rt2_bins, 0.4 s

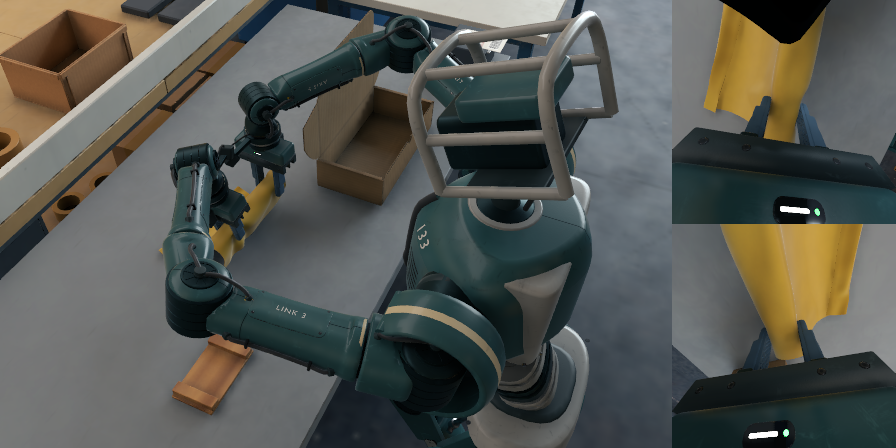R 514 -155 97, 0 -3 -100, 100 -7 0, 36. L 523 -14 101, -1 -25 -97, -100 7 -1, 36. Base. Camera -58 711 1046, 31 -63 -72, -90 -43 -1

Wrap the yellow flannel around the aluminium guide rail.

0 65 137 174 128 128 128 208 65 137 173 128 128 128 208 128 128 128
